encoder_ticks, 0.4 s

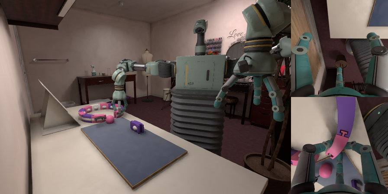R joints 73 110 -88 134 -126 92 88, 209 -499 43, 0 -5 -100, 1 100 -5, 29, tips 0 -28 147, 16 10 144, -17 11 144. L joints 111 27 -97 81 -111 117 -75, 546 144 232, 0 0 -100, 0 -100 0, 142, tips 0 82 147, 71 -41 147, -71 -41 147. Torso joints 255. Base. Camera 1026 7 356, -91 -35 -22, -35 94 -2
2883,3298,1047,3570,613,3100,3054,29,0,-28,147,16,10,144,-17,11,144,3306,2351,944,2974,781,3377,1199,142,0,82,147,71,-41,147,-71,-41,147,255,0,0,2048

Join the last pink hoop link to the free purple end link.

2883,3300,1049,3570,615,3101,3052,33,0,-31,147,18,11,144,-18,11,144,3306,2351,944,2974,781,3377,1199,142,0,82,147,71,-41,147,-71,-41,147,255,0,0,2048
